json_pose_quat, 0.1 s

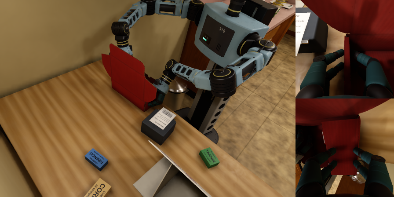R 520 -163 883, -8 29 -95, 29 -91 -30, 39, tips 18 -27 131, 19 28 131, -19 29 132, -19 -27 131. L 491 64 817, 67 24 -70, 33 -94 0, 6, tips 19 15 129, 19 -7 128, -19 -7 129, -19 24 130. Base. Camera 912 633 1541, -41 -58 -70, -87 48 11
{"right": {"position": [0.520, -0.163, 0.883], "rotation": [0.151, -0.977, -0.151, 0.017], "gripper": 0.039, "thumb": [0.018, -0.027, 0.131], "index": [0.019, 0.028, 0.131], "middle": [-0.019, 0.029, 0.132], "ring": [-0.019, -0.027, 0.131]}, "left": {"position": [0.491, 0.064, 0.817], "rotation": [0.064, -0.909, -0.157, -0.380], "gripper": 0.006, "thumb": [0.019, 0.015, 0.129], "index": [0.019, -0.007, 0.128], "middle": [-0.019, -0.007, 0.129], "ring": [-0.019, 0.024, 0.130]}, "base": [0.000, 0.000, 0.000]}

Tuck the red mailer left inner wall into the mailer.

{"right": {"position": [0.520, -0.163, 0.873], "rotation": [0.163, -0.975, -0.150, 0.016], "gripper": 0.038, "index": [0.019, 0.027, 0.131], "middle": [-0.019, 0.036, 0.134]}, "left": {"position": [0.493, 0.060, 0.809], "rotation": [0.067, -0.904, -0.156, -0.392], "gripper": 0.004, "middle": [-0.019, -0.006, 0.129]}}
